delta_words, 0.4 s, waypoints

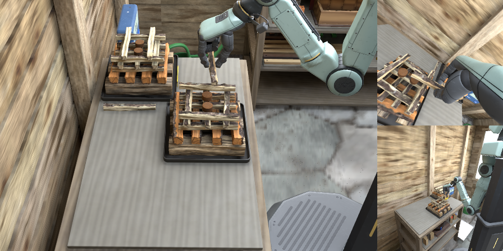R 74 803 1119, -5 100 1, -100 -5 3, 4, tips 19 39 148, 22 71 150, 8 53 76, -13 51 68. Base. Camera 1015, 1 69 73, 100 -1 0

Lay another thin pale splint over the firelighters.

R right 22 down 16 near 82 tipright 1 close 4t503511497i501490497m500501500r500501499
